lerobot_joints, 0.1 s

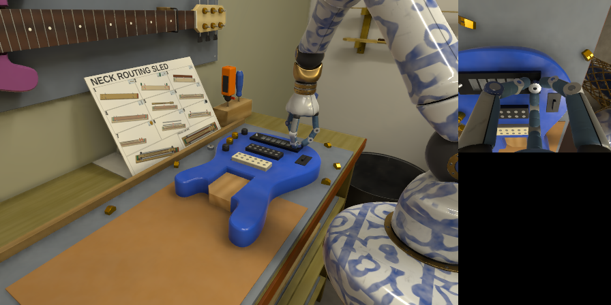R joints 3 33 -40 108 27 49 153, 419 -247 82, -1 0 -100, -87 49 1, 21, tips 0 -17 145, 15 9 146, -18 10 147. Torso joints 593. Base. Camera 139 558 459, 49 -75 -45, -83 -56 3
{"j1.pos": 2.8, "j2.pos": 32.6, "j3.pos": -40.1, "j4.pos": 108.4, "j5.pos": 26.6, "j6.pos": 49.3, "j7.pos": 152.8, "grip.pos": 14, "thumb_x.pos": 0.0, "thumb_y.pos": -17.1, "thumb_z.pos": 145.3, "index_x.pos": 14.7, "index_y.pos": 9.4, "index_z.pos": 146.3, "middle_x.pos": -17.9, "middle_y.pos": 9.8, "middle_z.pos": 146.5, "t1.pos": 592.9, "forward.pos": 0.0, "left.pos": 0.0, "turn_left.pos": 0.0}

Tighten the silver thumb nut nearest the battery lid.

{"j1.pos": 4.5, "j2.pos": 31.8, "j3.pos": -38.1, "j4.pos": 108.1, "j5.pos": 25.0, "j6.pos": 49.6, "j7.pos": 145.4, "grip.pos": 17, "thumb_x.pos": 0.0, "thumb_y.pos": -19.7, "thumb_z.pos": 145.3, "index_x.pos": 17.7, "index_y.pos": 10.4, "index_z.pos": 146.3, "middle_x.pos": -18.3, "middle_y.pos": 10.5, "middle_z.pos": 145.4, "t1.pos": 592.8, "forward.pos": 0.0, "left.pos": 0.0, "turn_left.pos": 0.0}
